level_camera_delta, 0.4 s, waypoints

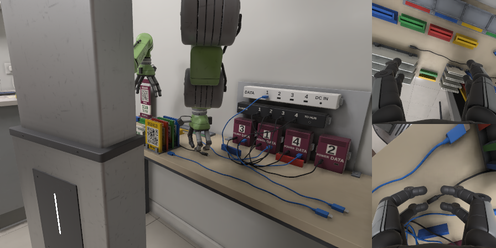R 61 340 867, 2 100 0, -32 0 95, 23, tips 18 -19 130, 18 20 131, -18 19 131, -18 -20 131. L -207 160 1204, 0 100 2, 89 1 -46, 126, tips 18 74 147, 18 -74 147, -18 -74 147, -18 74 147. Base. Camera 367, 1 26 97, 100 -2 0

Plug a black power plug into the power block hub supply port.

R498505510500557500499t500499500i500501500m500500500r500499500 L500500500 B500500500
